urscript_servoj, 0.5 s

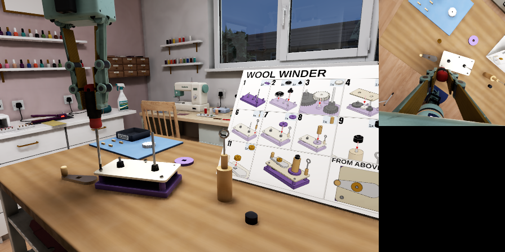R joints -17 21 126 0 33 -4, 577 171 219, 0 0 -100, 35 -94 0, 31. Torso joints 160. Base. Camera 208 -296 270, 84 49 -22, 50 -87 -4
servoj([-0.3006, 0.3730, 2.1921, 0.0065, 0.5741, -0.0638])
rq_move(211)
set_torso([0.160])
set_base([0.000, 0.000, 0.0000])

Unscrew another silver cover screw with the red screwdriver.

servoj([-0.3041, 0.3756, 2.1932, 0.0079, 0.5731, -0.8815])
rq_move(255)
set_base([0.000, 0.000, -0.0003])
